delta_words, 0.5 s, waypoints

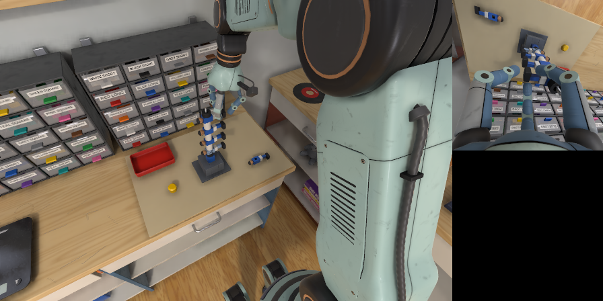R -11 425 486, -11 99 -5, -97 -12 -22, 31, tips 0 -24 146, 21 12 147, -21 12 146. Base. Head -28 52. Camera 693, 0 78 62, 100 0 0

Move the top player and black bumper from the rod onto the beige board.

R cw 1 close 15t500508500i493495500m507496500 B500500500
